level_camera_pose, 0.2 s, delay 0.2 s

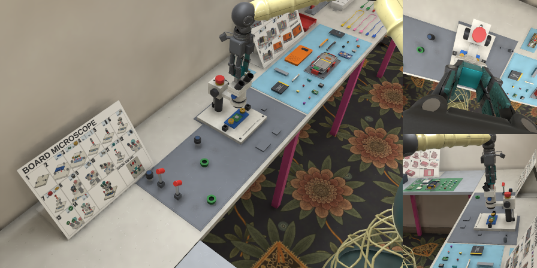R 146 919 1212, -1 100 0, 63 0 77, 37. Camera 1204, 0 73 68, 100 0 0
R536730553499600500563500577037

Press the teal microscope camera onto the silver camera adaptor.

R536730553499600500563500577053
